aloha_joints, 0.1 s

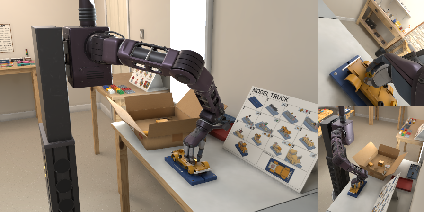R joints 83 55 -127 90 101 -81 -160, 335 -339 57, 1 0 -100, -98 -19 -1, 14, tips 13 25 105, 20 52 105, 5 51 106, -8 33 55, -18 33 50. Torso joints 748. Base. Camera -217 -1262 575, 39 88 -28, 91 -41 -1
[1.441, 0.961, -2.222, 1.568, 1.757, -1.406, -2.790, 0.17, 0.013, 0.025, 0.105, 0.020, 0.052, 0.105, 0.005, 0.051, 0.106, -0.008, 0.033, 0.055, -0.018, 0.033, 0.050, 0.748, 0.000, 0.000, 0.000]

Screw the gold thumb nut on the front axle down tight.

[1.410, 1.004, -2.174, 1.487, 1.915, -1.375, -2.662, 0.16, 0.013, 0.025, 0.105, 0.020, 0.048, 0.105, 0.005, 0.052, 0.105, -0.008, 0.033, 0.056, -0.018, 0.033, 0.050, 0.748, 0.000, 0.000, 0.000]
